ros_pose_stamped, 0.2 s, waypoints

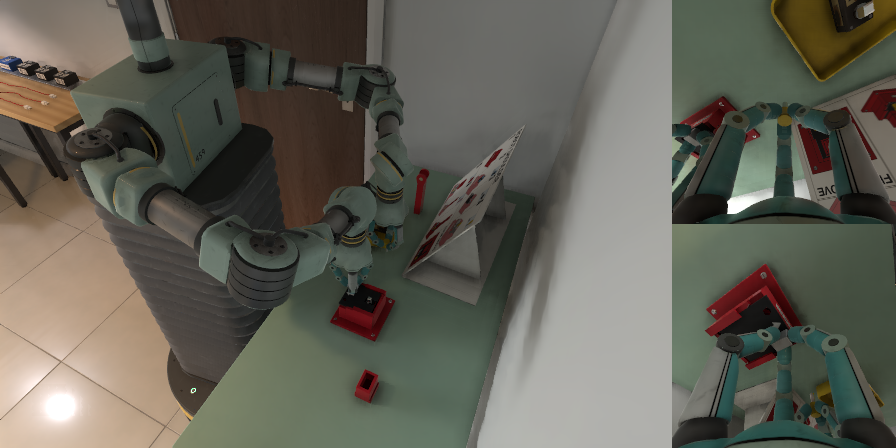R 447 -58 71, 0 -2 -100, -35 94 -1, 13, tips 0 -14 146, 12 7 146, -13 8 146. L 493 85 85, 0 0 -100, 13 99 0, 10, tips 0 13 146, 10 -5 146, -12 -7 146. Base. Camera 639 -656 860, -26 68 -69, 94 33 -3
right_pose: {position: {x: 0.4469, y: -0.0583, z: 0.0709}, orientation: {x: 0.177, y: -0.984, z: 0.008, w: 0.003}}
right_gripper: {position: 0.0127}
right_thumb: {thumb_x: 0.0000, thumb_y: -0.0138, thumb_z: 0.1461}
right_index: {index_x: 0.0121, index_y: 0.0070, index_z: 0.1464}
right_middle: {middle_x: -0.0128, middle_y: 0.0081, middle_z: 0.1462}
left_pose: {position: {x: 0.4931, y: 0.0848, z: 0.0852}, orientation: {x: 0.067, y: 0.998, z: -0.002, w: 0.001}}
left_gripper: {position: 0.0096}
left_thumb: {thumb_x: 0.0000, thumb_y: 0.0134, thumb_z: 0.1461}
left_index: {index_x: 0.0101, index_y: -0.0053, index_z: 0.1464}
left_middle: {middle_x: -0.0120, middle_y: -0.0066, middle_z: 0.1465}
base: {forward: 0.0000, left: 0.0000, turn_left: 0.000}

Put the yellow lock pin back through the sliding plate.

right_pose: {position: {x: 0.4513, y: -0.0600, z: 0.0717}, orientation: {x: 0.175, y: -0.984, z: 0.008, w: 0.001}}
right_gripper: {position: 0.0000}
right_thumb: {thumb_x: 0.0000, thumb_y: -0.0133, thumb_z: 0.1456}
right_index: {index_x: 0.0121, index_y: 0.0065, index_z: 0.1459}
right_middle: {middle_x: -0.0124, middle_y: 0.0071, middle_z: 0.1457}
left_pose: {position: {x: 0.4932, y: 0.0847, z: 0.0852}, orientation: {x: 0.068, y: 0.998, z: -0.001, w: 0.000}}
left_gripper: {position: 0.0000}
left_thumb: {thumb_x: 0.0000, thumb_y: 0.0082, thumb_z: 0.1435}
left_index: {index_x: 0.0030, index_y: -0.0014, index_z: 0.1425}
left_middle: {middle_x: -0.0039, middle_y: -0.0023, middle_z: 0.1423}
base: {forward: 0.0001, left: 0.0001, turn_left: 0.000}
